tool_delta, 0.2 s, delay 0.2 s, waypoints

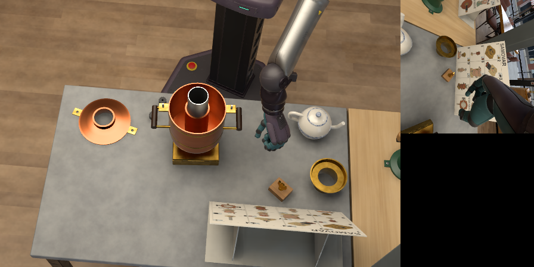R 235 1556 721, -42 91 -6, 67 26 -70, 20, tips 15 23 124, 15 71 125, 6 44 74, -10 40 66, -21 39 60. Base. Camera 2571, 3 90 43, 100 -3 0

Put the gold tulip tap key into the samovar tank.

R497530510487521537499t500500500i499500500m500500500l500500500 B500500500
